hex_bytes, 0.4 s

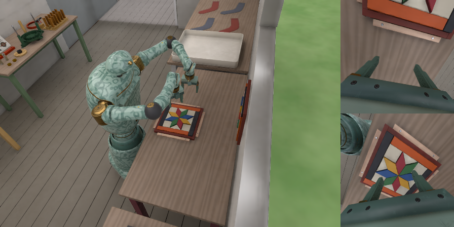R -62 1105 1098, 1 100 -1, 89 0 45, 76. L 42 1154 1274, -1 100 1, -96 -1 30, 95. Base. Camera 1242, -7 74 67, 100 9 0

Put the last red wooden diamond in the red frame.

7C84F96437FE7FF8030008067FB7FC7FE801800000800800800
